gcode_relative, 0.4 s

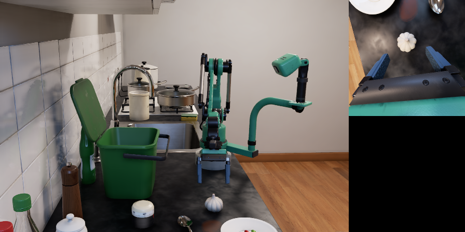R 279 203 81, 33 28 -90, 71 -71 4, 76. Camera 1135 806 540, -72 -65 -24, -67 74 0

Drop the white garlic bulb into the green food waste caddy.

G91 G1 X15.0 Y13.7 Z-33.3 A0.4 B0.3 C0.0 S76.0
